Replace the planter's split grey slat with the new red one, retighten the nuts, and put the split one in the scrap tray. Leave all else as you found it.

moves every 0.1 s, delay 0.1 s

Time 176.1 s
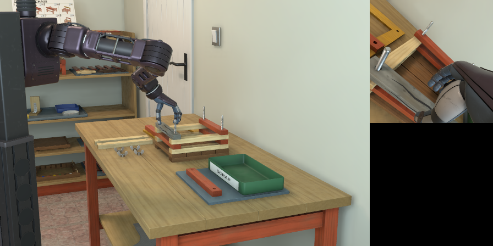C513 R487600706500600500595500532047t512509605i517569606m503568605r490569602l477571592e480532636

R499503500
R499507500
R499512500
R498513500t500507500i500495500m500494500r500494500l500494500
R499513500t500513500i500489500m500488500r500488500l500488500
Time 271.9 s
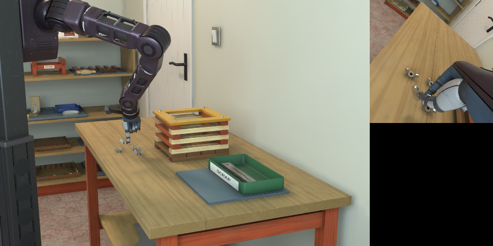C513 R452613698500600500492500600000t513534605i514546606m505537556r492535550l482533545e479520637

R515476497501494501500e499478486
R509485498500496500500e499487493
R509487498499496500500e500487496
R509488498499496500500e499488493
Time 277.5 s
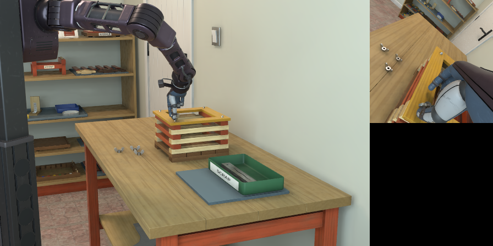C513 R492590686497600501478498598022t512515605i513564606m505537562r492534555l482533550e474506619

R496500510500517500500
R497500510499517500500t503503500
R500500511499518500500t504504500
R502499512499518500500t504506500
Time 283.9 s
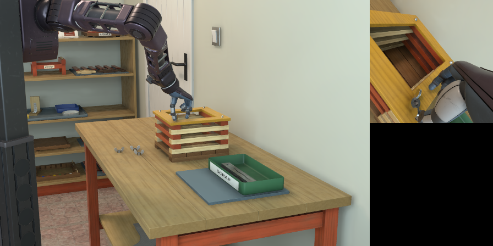C513 R500590684499600500583500556026t512512604i513564606m505537562r492534555l482533550e473506617

R492500503t503501500
R491500506
R491500508
R493500510
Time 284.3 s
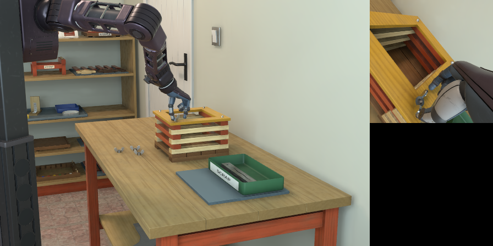C513 R498590684499600500583500556023t513515605i513564606m505537562r492534555l482533550e473506617

R495500512
R498499513
R501499513
R504499512
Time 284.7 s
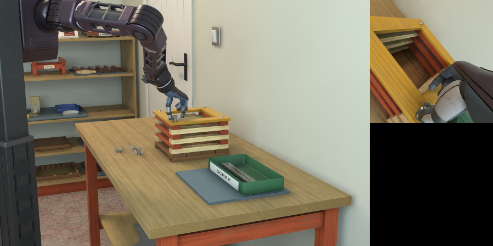C513 R496590688499600500583501556025t512513605i513564606m505537562r492534555l482533550e474507620

R507500511t503503499
R509500508
R511500506t502505499
R511499502t501506499
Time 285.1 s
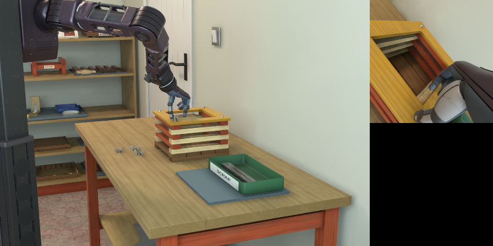C513 R498591691499600500583501556027t514510604i513564606m505537562r492534555l482533550e476508622

R511499499t499507500
R510500496
R509500494t497506500
R507500491t496505500
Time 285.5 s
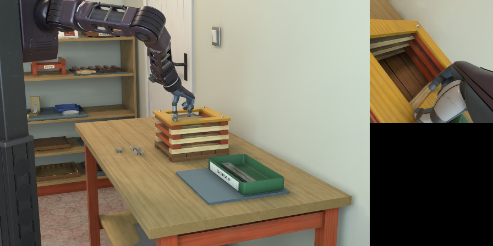C513 R502590691499600500583500556024t516513604i513564606m505537562r492534555l482533550e476508623

R504500489t495504500
R501500488t494502500
R498500487
R495501488t494498499
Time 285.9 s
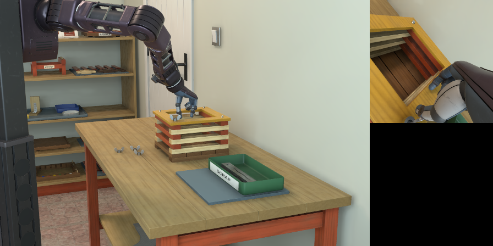C513 R504590688499600500583500556019t515519605i513564606m505537562r492534555l482533550e475507620

R492501489t495496499
R489501492t496494500
R488500495t498493500
R487500498t500492501
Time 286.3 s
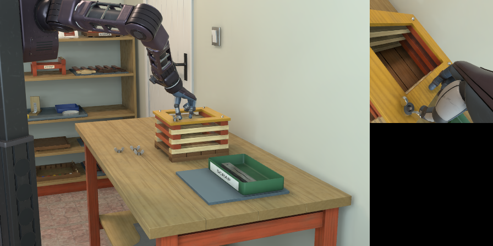C513 R502591684499600500583500556018t510520603i513564606m505537562r492534555l482533550e473506617

R487500501t501493501
R488500505t503494501
R489500508t504495501
R491500510t505496500
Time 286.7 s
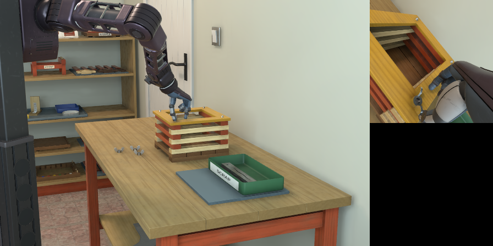C513 R498591684499600500583500556024t508514604i513564606m505537562r492534555l482533550e473506617

R494500511t505497500
R496499512t505499500
R499499512t506501500
R502499512
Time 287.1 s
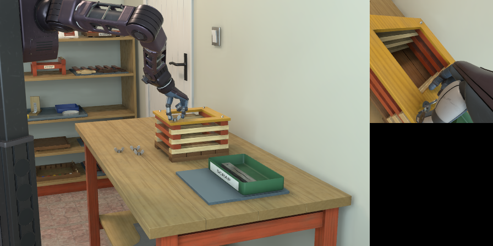C513 R496591687499600500583500556028t510510604i513564606m505537562r492534555l482533550e474507619

R505500511t505503500
R508500509t504505500
R510499507500499500500t503506500
R510499505500494499500t502507500
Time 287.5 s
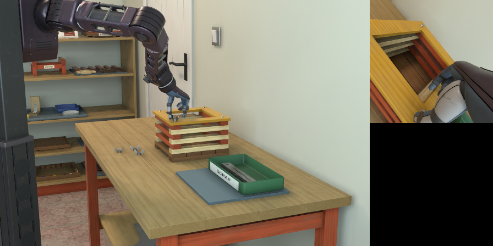C513 R498591691499600500583501556029t514509604i513564606m505537562r492534555l482533550e475508622

R510499504500487499500t501508500
R508500501500483500500t500508500
R507500498500482500500t498508500
R505501494500482500500t497507500
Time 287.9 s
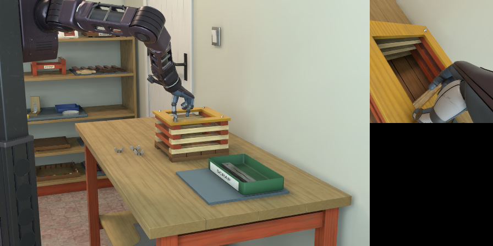C513 R501591692499600500574500567025t517512605i513564606m505537562r492534555l482533550e475508622

R503501492500482500500t495505500
R500500490500482500500t494503500
R497500490500482500500t493500499
R494501489500482499500t493497499
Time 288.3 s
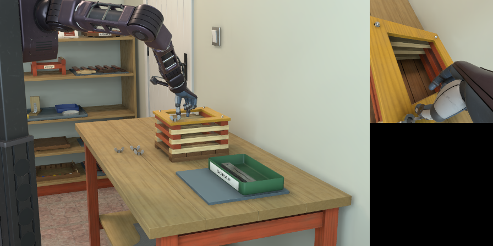C513 R502591690499600500557500582018t517520605i513564606m505537562r492534555l482533550e474507620

R491501490500481500500t494495500
R488501491500481500500t496493500
R486501493500482500500i500498500
R484501496500482500500t500494500
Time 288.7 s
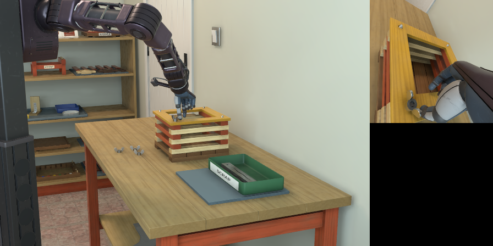C513 R500591687499600500535500594018t509520604i513564606m505537562r492534555l482533550e473506617

R484500498500481500500t503499501
R486499500500481500500t504506500i500494499m500500499r500500499l500500499
R489499500500483500500t505507500m500500497r500500498l500500498
R494499500500489500500t505507500i501494499r500500497
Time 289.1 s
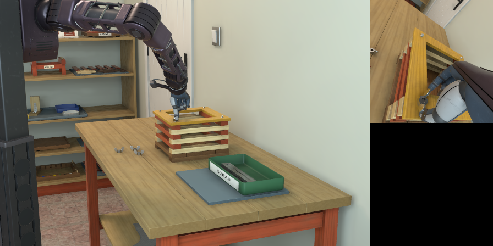C513 R495591685499600500512500599019t508518604i513562606m505537562r492534555l482533550e472505616

R498498499500495500500t504507499i500495499m500500497l500500498
R500497498m500500497r500500498l500500498
R501497497500501499500t504506499i500497499r500500498
R501498498500507499500m500500498l500501498
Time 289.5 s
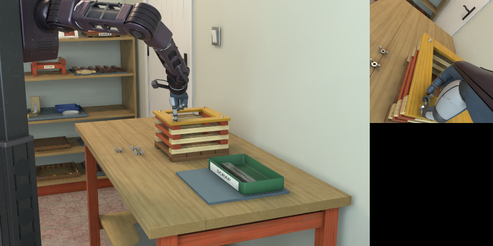C513 R494591685499600500502500600011t510522604i513555605m506537558r492534552l482533547e472505616

R500499499500514500500i500497500r500501498
R500499500500519500500t502502500i500498500
R499499500500520500500
R499499500500521500500r499501500
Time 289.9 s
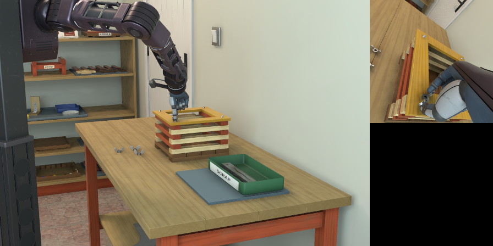C513 R495591684500600500516500599008t512525603i513556605m506537556r492534550l482534545e471505615

R499500500500523500500i500497499
R499500501500526500500t501502500m500500501l500500501
R499500501500527500500r500500501
R499499501500531500500
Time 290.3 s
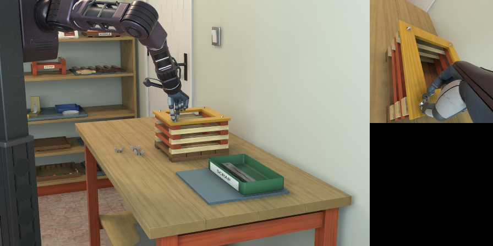C513 R495591684500600500544501590008t512526604i513556605m506537556r491535550l482534545e470504613

R500499501500534500500
R500499501500536499500
R500499501500536499500
R500499500500534499500
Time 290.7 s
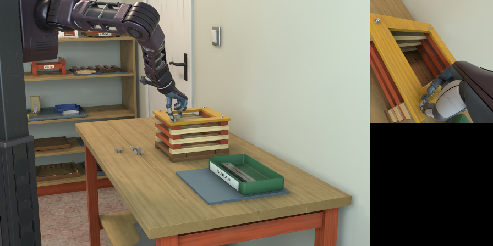C513 R495590684499600500577501564008t511525604i514555605m506537557r492535551l482534546e472505616

R500499500500529500500
R500499500500519500500e508501511
hold
R499499500500498500500t502501500i499499500m500500501r500500501
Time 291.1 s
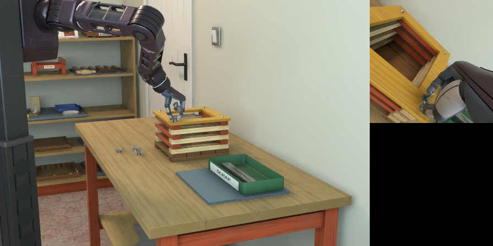C513 R495590684500600500595500531008t510525604i514555605m506537557r492535551l482534546e475507621

R499498500500492500500t503498500i499502500m500500503r500500502l501499502
R499493500500487500500t502495501i499504501m500500505r500500503l501499503
R499489500500484499500t502495500i499505500r500500502
R499486500500484500500t501495500m500500502r500500502
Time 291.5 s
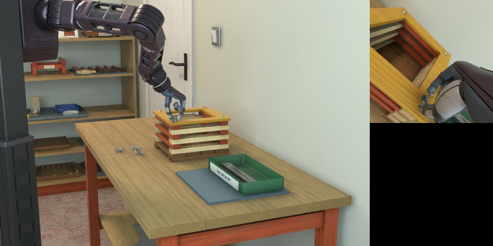C513 R495590684500600500593500538011t511522604i513557605m506536560r492535553l482533548e474506619

R499486501500486500500t501498500i500502500m500500501l500500501
R499490501500491500500l500500501
Rr500499501
Ri500499500
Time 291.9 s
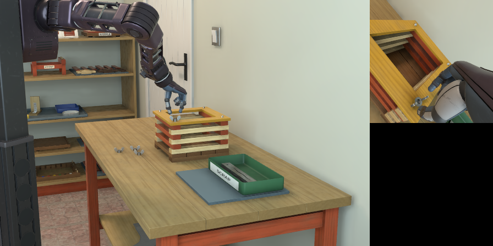C513 R495585684500600500584500554017t513518604i513560605m506536562r492535555l482533550e471505614

hold
hold
R495493503500498500500t500505500i500496500
R488487507500494500500
R472488516500484500500t500505500i500496500
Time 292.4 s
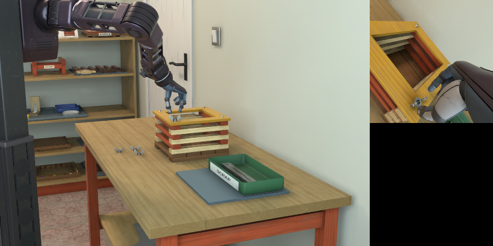C513 R494584684500600500583500555016t513519605i513559605m506536562r492534555l482533550e470505613

R457494524500475500500t500504500i500496500
R447499529500468500500t500502499
R446502530500467500500t500506499i500494499m500500498r500500498l500500498
R450512528500470500500t500502500i500498500m499500500r500501500l501500500
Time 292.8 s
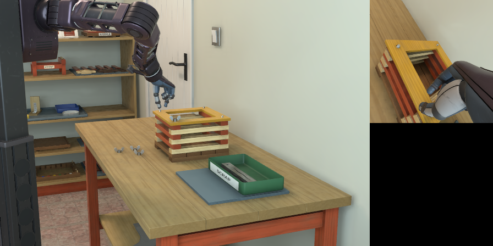C513 R481581692500600500564500576008t513525604i513554605m506536562r492534555l482533550e471505615

R455523525500473501500t500505499i501496499m500500498r500500499l500500499
R460536522500477501500t499500500i500499500m500500501r500500501l500500501e517516540
R465544520500479500500t500498500i500501500e515521545
R466548519500480500500i499502501e511527546
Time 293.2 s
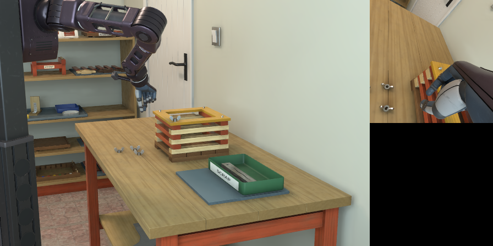C513 R463589702500600500532500595002t513529604i514550605m505536561r492534555l482533549e477509626

R466549518500480500500t500498501e505533544
R467548517500481501500e501533541
R468547517500482500500e497534540
R473544514500485500500
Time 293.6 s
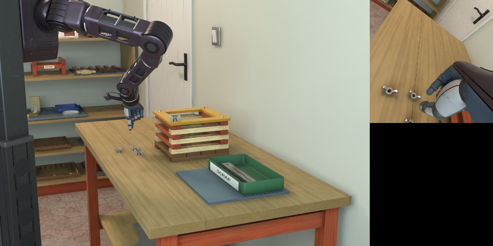C513 R451607709500600500507500600006t513526605i513553606m506536562r492534555l482533550e480521644

R480536511500489500500
R489522506500494500500
hold
hold
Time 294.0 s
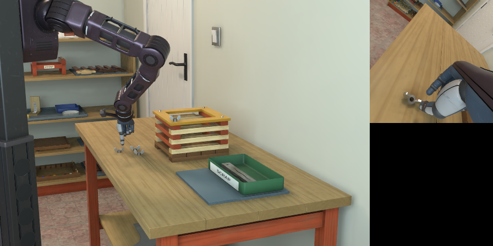C513 R443622713500600500490500600006t513526605i513553606m506536562r492534555l482533550e478531654

hold
R499500500500500500500
hold
R500502500
R500505500500499500500
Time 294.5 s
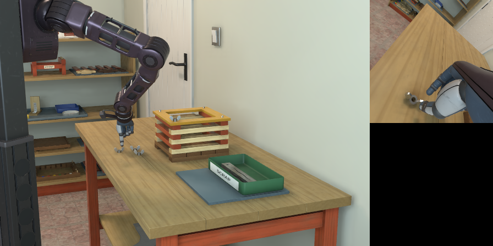C513 R443622713500600500490500600006t513526605i513553606m506536562r492534555l482533550e478532654

R499508500
R499509500
R499509501t500505499i501496499
R499509500t500508498i501493498m500500498r500500498l500500498
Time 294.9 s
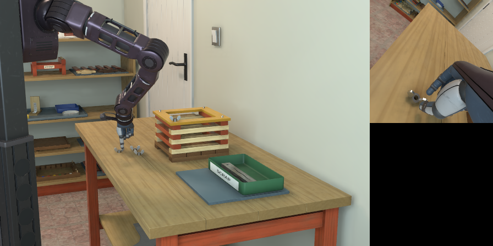C513 R443625713500600500489500599006t513526605i513553606m506536562r492534555l482533550e477533654

R499507500t500504499i500497499m499500500r499500500l501500500
Rt500504499i500496499m500500498r500500499l500500499
Rm500500498r500500498l500501498
Rm500500497l500500498
